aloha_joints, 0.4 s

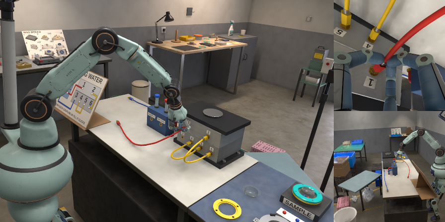R joints 30 34 92 26 34 -141, 548 -270 973, 35 2 -94, -3 100 1, 3, tips 0 -18 132, 4 1 132, -4 6 132. Torso joints 298. Base. Camera -357 -1106 1612, 63 66 -40, 74 -67 7
[0.529, 0.599, 1.599, 0.449, 0.592, -2.461, 0.02, 0.000, -0.018, 0.132, 0.004, 0.001, 0.132, -0.004, 0.006, 0.132, 0.298, 0.000, 0.000, 0.000]

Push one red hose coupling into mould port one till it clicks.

[0.541, 0.582, 1.646, 0.564, 0.534, -2.578, 0.12, 0.000, 0.003, 0.117, -0.021, -0.012, 0.105, 0.020, -0.011, 0.105, 0.298, 0.000, 0.000, 0.001]
